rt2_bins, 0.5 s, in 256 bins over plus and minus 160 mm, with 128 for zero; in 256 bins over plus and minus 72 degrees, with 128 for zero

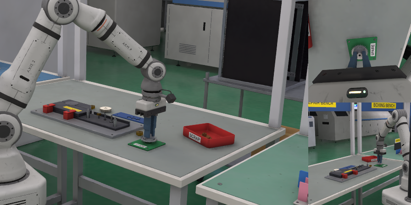R 539 -108 39, -1 1 -100, -96 -28 0, 15. Camera -448 -1467 592, 57 78 -25, 81 -58 5

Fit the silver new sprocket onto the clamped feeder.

0 126 157 168 128 128 128 255
